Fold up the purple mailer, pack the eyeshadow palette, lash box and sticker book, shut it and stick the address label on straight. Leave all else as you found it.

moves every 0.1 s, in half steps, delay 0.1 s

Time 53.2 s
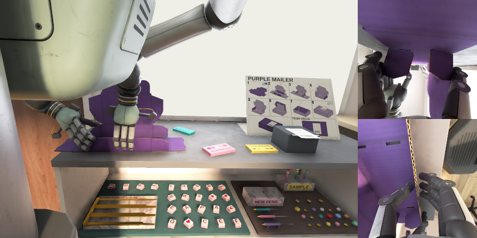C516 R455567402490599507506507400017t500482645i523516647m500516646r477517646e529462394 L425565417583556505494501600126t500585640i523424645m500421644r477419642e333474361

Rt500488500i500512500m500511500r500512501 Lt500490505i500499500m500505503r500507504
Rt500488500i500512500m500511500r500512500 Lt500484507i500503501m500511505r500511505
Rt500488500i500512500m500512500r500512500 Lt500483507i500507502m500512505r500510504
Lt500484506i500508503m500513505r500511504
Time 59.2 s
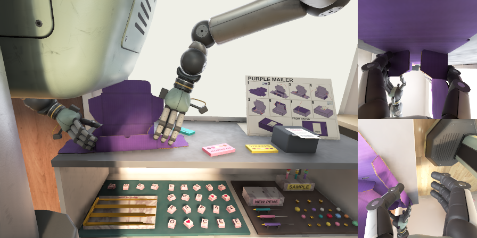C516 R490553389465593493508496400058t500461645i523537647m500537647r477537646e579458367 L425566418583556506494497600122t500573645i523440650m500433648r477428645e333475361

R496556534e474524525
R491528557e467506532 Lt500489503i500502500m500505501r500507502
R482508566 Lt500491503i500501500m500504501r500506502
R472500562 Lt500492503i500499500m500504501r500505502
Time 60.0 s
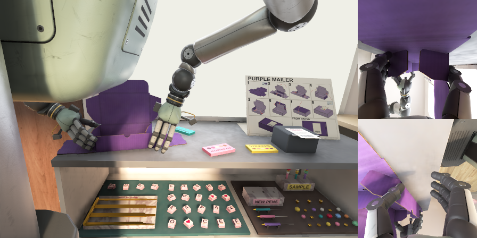C516 R480565405465593492507494400057t500463644i523537647m500537647r477537646e563464380 L424566418582556507493498600125t500574644i523438649m500432647r477427645e333475360

R446492466 Lt500491503i500501500r500506502
R469492460 Li500502500
R488494472e493496504 Lm500503500
R497494489 Lt500491503r500507502
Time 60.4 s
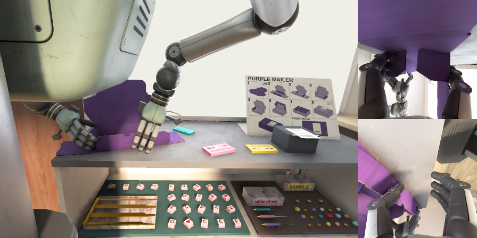C516 R470564400465593492508495400058t500461645i523537647m500537647r477537646e560465382 L425566418583556507494498600124t500574644i523438648m500433647r477427645e333475360

R506474503
R513452509499502501500
R533440517493518502500
R553440525485538502500 Lt500493503i500501501m500501501
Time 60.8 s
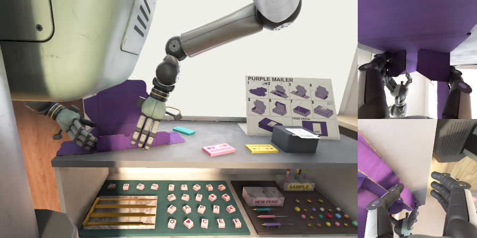C516 R471559400465593492507495400058t500461645i523537647m500537647r477537646e561462381 L425566418583556506494498600124t500574644i523438648m500433647r477427645e333475360

R566456526477554504500 Li500501500
R570472527473564505500 Lr500506502
R569486520470566505500e551502457 Lt500492502i500502500m500502500r500507502
R564492513470566505500 Lt500490503i500504501m500503500r500508502
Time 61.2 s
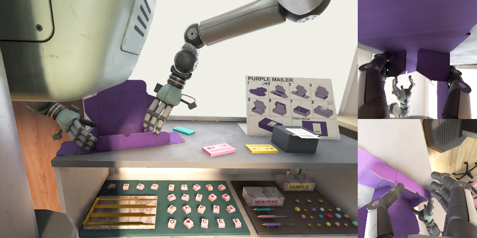C516 R484549405459591493471480406058t500461645i523537647m500537647r477537646e573459372 L425566418583556506494498600124t500574644i523438648m500432647r477427645e333475360

R554498504470566502500 Lt500490503
R546504494469566501500 Lt500491503m500503501
R538510483469566501500 Lt500492503i500502501m500502501r500507503
R533514479467566500500 Lt500493502i500501500r500506502
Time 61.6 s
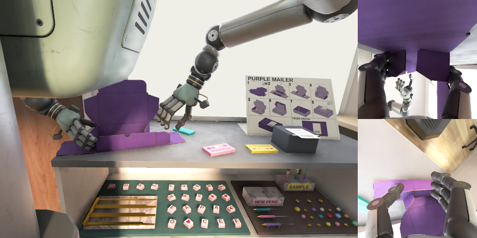C516 R496549407453588494432460439058t500461645i523537647m500537647r477537646e582461363 L425566418583556506494498600123t500573644i523438648m500433647r477427645e333475361

R532516475467564500500 Lm500501500r500507502
R527514476470558500500 Lr500508502
R516508485482536499500
Lr500506502
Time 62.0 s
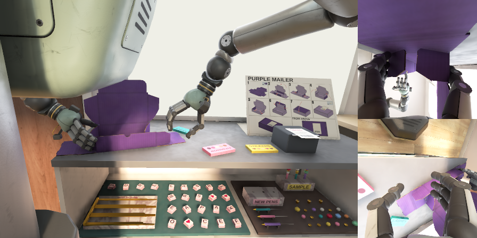C516 R503552402451587496414451491058t500461645i523537647m500537647r477537646e589465354 L425566418583556506494498600124t500573644i523437648m500432646r477427645e333475361

Lt500494502i500499500m500501500
Lt500495502m500500501
Li500499500
Lm500500501
R499498499 Lm500501500r500508503
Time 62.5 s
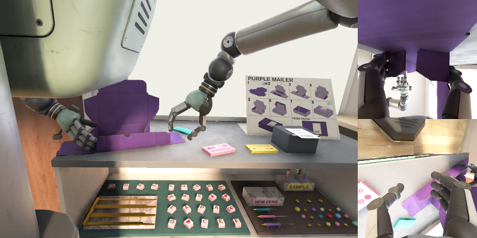C516 R503552402451587496413451493058t500461645i523537647m500537647r477537646e589465354 L425566418583556506494498600125t500574644i523437648m500431647r477426645e333475361

Lt500493503i500501501m500502500
R499498499 Lt500492503i500502501r500509503
hold
Lt500491503i500504501m500502501r500510503
Lt500490503i500505501m500503501
R490494502504486498500t500504500i500496500m500497500r500497500e488488519
R472488507513460495500t500507500i500493500m500493500r500493500
R459482511521440492500t500510500i500490500m500490500r500490500
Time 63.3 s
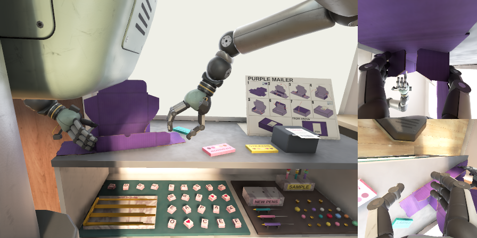C516 R502552402452588494414452485056t500462645i523536647m500536647r477535646e588464355 L425566418583556506494498600123t500573645i523437648m500432647r477426645e333475361

R452480513525430491500t500512500i500489500m500489500r500489500
R452480513524428489500t500504499i500498500m500499500r500499500
R452478513525428488500t500510497i500495499m500496499r500496499
R452482513524430489500t500503500i500497500m500498500r500498500e431464562
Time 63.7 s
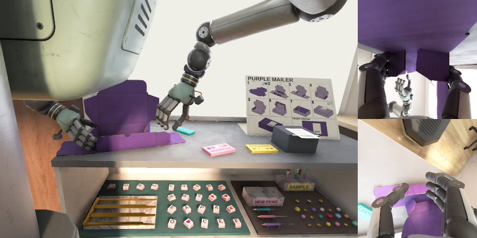C516 R492548405463592488432465436038t500472645i523527647m500528647r477527647e577459369 L425566418583556506494498600123t500573645i523438648m500432647r477426645e333475361

R448488512524428489500t500502500i500498500m500498500r500499500
R442494512525428491500t500507498i500496499m500496499r500496499 Lt500492503i500503501m500502500
R438504513525428491500t500500501i500499500m500498500r500498500 Lm500501500
R433512514527428489500t500503500i500498500
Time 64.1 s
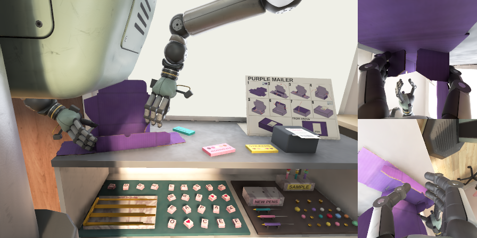C516 R479546409479597490481486403028t500478644i523523646m500524646r477523646e557452384 L425566418583556506494498600123t500573645i523438649m500432647r477426645e333475361

R431518512525428488500t500507498i500495499m500496499r500496499 Lt500491503
R437528509522436491500t500498500i500500501m500499500r500500501e409488533 Lt500490503i500504501m500502501
R449538507517452494500t500496501i500501501e426504524
R468546505511470497500e450520516 Li500505501
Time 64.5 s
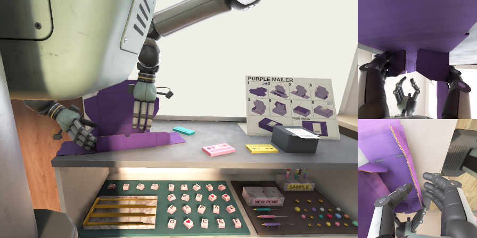C516 R466552411488599497523500403025t500479644i523521646m500522646r477522646e541450390 L425566418583556506494498600123t500573645i523438649m500432647r477426645e333475361

R483552501506486500500 Lr500511503
R494554497
R497548497 Lt500490503
R499534499 Lm500502500
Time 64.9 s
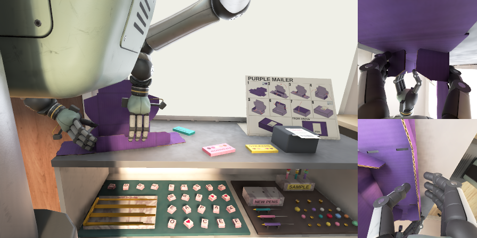C516 R463563412490599500533503406029t500476645i523522647m500522646r477523647e533455393 L425566418583556506494498600123t500573645i523438649m500432647r477426645e333475361

R501516499
hold
hold
hold
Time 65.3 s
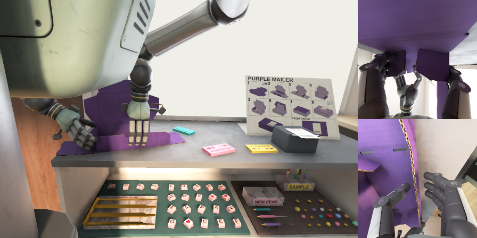C516 R463566412489599500533504406029t500476645i523522647m500522646r477523647e532458393 L425566418583556506494498600123t500573645i523438649m500432647r477426645e333475361

hold
Lt500491503i500504501r500510503
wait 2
Rt500503500i500495499m500498500r500496499 Lr500509503
Rt500505500i500494499m500496500r500494499
Ri500494500r500494500
Rt500505500i500495500m500496500r500495500
Rt500505500i500495500m500496500r500496500
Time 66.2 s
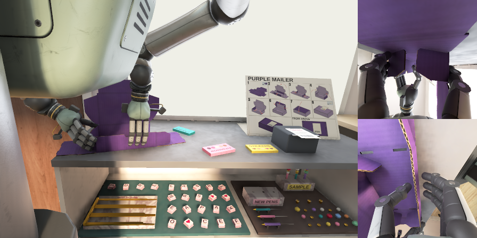C516 R463566412489599500533504406022t500479645i523517646m500519646r477519646e532458393 L425566418583556506494498600123t500573645i523438649m500432647r477426645e333475361

Rt500505500i500495500m500496501r500495500
Rt500505500i500495500m500496500r500495500
Rt500505500i500495500m500496500r500495500
Rt500505500i500495500m500495500r500495500
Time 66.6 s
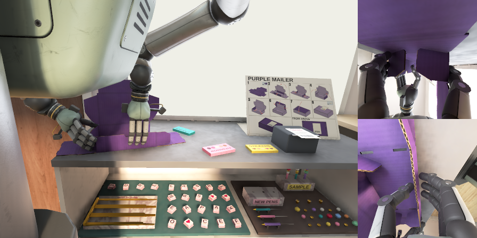C516 R463566412489599500533504406012t500485645i523511647m500515647r477512647e532458393 L425566418583556506494498600123t500573645i523438649m500432647r477426645e333475361

Rt500505500i500495500m500495500r500495500
Rt500505500i500499500m500495500r500495500
Rt500505500m500495500r500495500
Rt500499500m500495500r500500499
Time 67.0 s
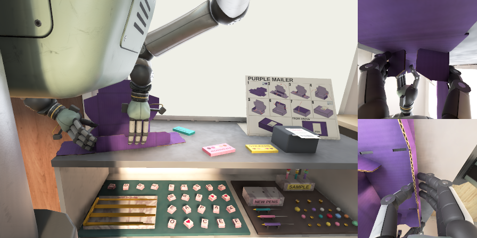C516 R463566412489599500533503406001t500490645i523509647m500509647r477508647e533458393 L425566418583556506494498600123t500573645i523438649m500432647r477426645e333475361

Rt500504498i500496498m500498499r500496498
Rt500514493i500491496m500494497r500491496
Rt500523487i500487494m500489494r500487494
Rt500525486i500486494m500487494r500485494
Rt500524486m500488494 Lt500502501i500497500m500494499r500490496
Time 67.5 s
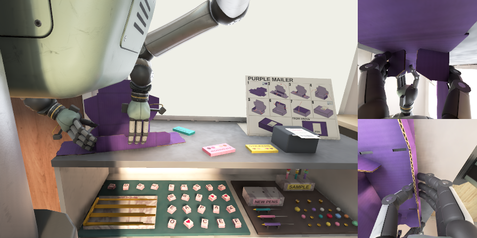C516 R463566412489599500533503406000t500492644i523507646m500507646r477507646e532458393 L425566418583556506494498600123t500573645i523438649m500432647r477426645e333475361

Lt500499502i500489497m500490496
Rr500486493 Lt500497503m500490496r500490495
Rr500485492 Lt500499501i500489496m500490495r500490494
Lt500502499i500490496m500490495r500490494
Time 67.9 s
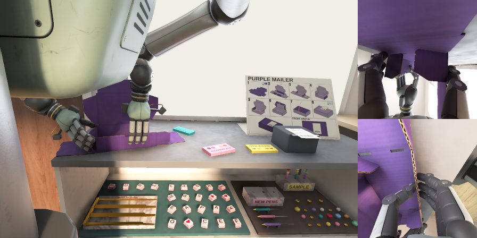C516 R463566412489599500533503406000t500492644i523506646m500507646r477508647e533458393 L424567418583556507494497600126t500575646i523429647m500423643r477416641e333475360

Lt500505497i500490495m500491495r500490494
Lt500507496i500490495m500493497r500491494
R500498500 Lt500507496i500494497r500493495
Li500497499m500497499
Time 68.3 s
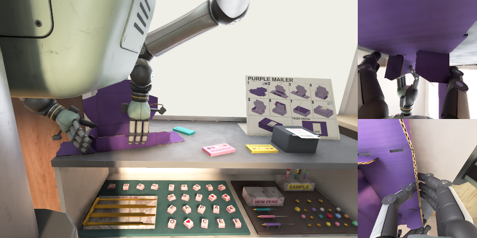C516 R463566412489599500533503406000t500493644i523506646m500507646r477508647e533458393 L425567418583556506494497600126t500581642i523418641m500412638r477404633e333475360

Lm500496498
Lt500501499i500499500m500496498
Li500498500m500496498
Li500498499m500497498
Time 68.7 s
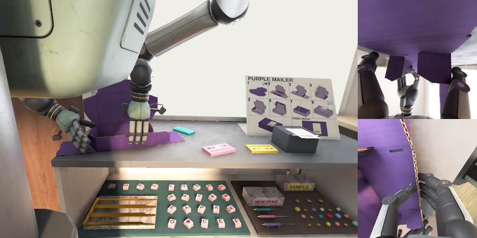C516 R463566412489599500533504406000t500493644i523506646m500507646r477508647e533458393 L425567417583556506494497600126t500585640i523415641m500408636r477401631e333475360

Li500497499m500497498
Li500496498m500497498
R501498496500502500500
R500498494500504500500 L503496497i500496498m500498499
R497498489500506500500 L501494496m500498499
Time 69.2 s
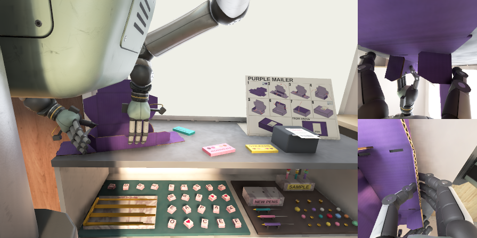C516 R463566412489599500532503405000t500493644i523506646m500507646r477508647e533458393 L425567417583556506494497600126t500585639i523411639m500404634r477401631e333475360

R494496483503510500500 L501494493i500496498
R491496481503512500500 L501494493500502500500i500496497
R491496478501512501500t500522487m500487493r500483492 L503494491497502500500i500496497
R489498476501514501500 L503494491
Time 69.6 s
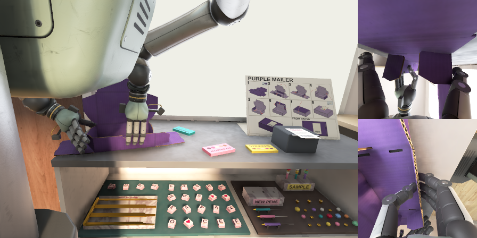C516 R461566408489599502526504403000t500493644i523506646m500507646r477508647e533459393 L424566417583556506495498600126t500585639i523405636m500402633r477401631e333475360

R489498473503516500500 L503494491i500496497
R489500473503516500500 L503494491500502500500
R489500473501516501500 L503496491
R489502476501516501500 L503498491
